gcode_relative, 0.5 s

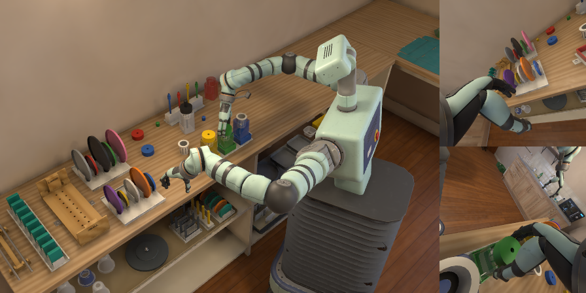R 523 29 113, 0 0 -100, -12 99 0, 64, tips 13 1 104, 20 77 105, 6 78 105. L 485 465 201, 0 0 -100, -99 -14 0, 60, tips 13 -3 104, 20 -75 105, 6 -76 105. Base. Camera -126 1331 1361, 34 -65 -68, -89 -46 0

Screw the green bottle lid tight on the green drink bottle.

T1 G91 G1 X-0.6 Y-0.1 Z0.4 A0.3 B-0.2 C18.9 S46.9
T1 M100 (thumb) -0.3 5.7 0.0
T1 M100 (index) 0.0 -8.2 0.0
T1 M100 (middle) 0.0 -8.1 0.0
T2 G91 G1 X0.2 Y0.4 Z-0.3 A0.0 B0.0 C0.0 S60.3
